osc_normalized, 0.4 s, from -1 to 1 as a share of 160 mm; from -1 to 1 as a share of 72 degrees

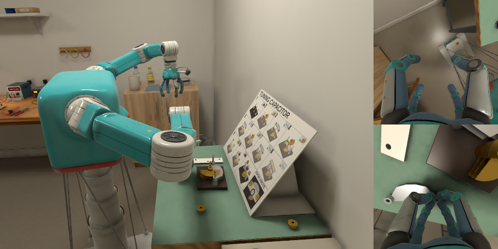R 320 -265 871, -1 -1 -100, -63 -78 1, 10, tips 0 -10 122, 12 0 122, 0 13 123, -12 0 122. L 401 161 1049, 0 0 -100, 17 -98 0, 80, tips 0 46 123, 47 0 124, 0 -47 124, -47 0 124. Base. Camera 123 -1006 1376, 26 88 -39, 95 -30 -3

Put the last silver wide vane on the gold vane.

[0.234, -0.347, 0.451, 0.004, -0.005, -0.201, 1.00, 0.000, 0.000, 0.000, 0.000, 0.000, 0.000, 0.000, 0.000, 0.000, 0.000, 0.000, 0.000, 0.000, 0.000, 0.000, 0.000, 0.000, 0.000, -0.27, 0.000, 0.000, 0.000, 0.000, 0.000, 0.000, 0.000, 0.000, 0.000, 0.000, 0.000, 0.000, 0.000, 0.000, 0.000]
